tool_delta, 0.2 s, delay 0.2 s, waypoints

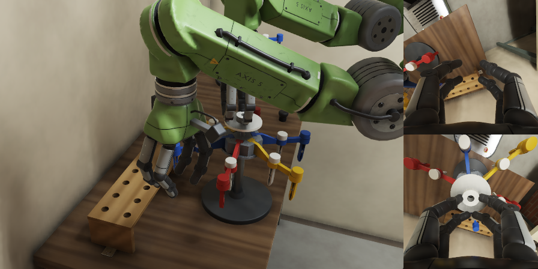R 83 413 754, 0 100 0, 10 0 -99, 25, tips 19 -20 147, 18 21 147, -18 9 143, -18 -9 143. L -30 415 533, 0 100 0, -70 0 -72, 31, tips 18 23 147, 18 -24 147, -18 -23 146, -18 23 147. Base. Camera 647, 2 52 85, 100 -3 0

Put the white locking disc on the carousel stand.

R500500504499500500484t500508498i500489497m500500500r500500500 L500499500500500500499t500501500i500501499m500501500r500500500 B500500500
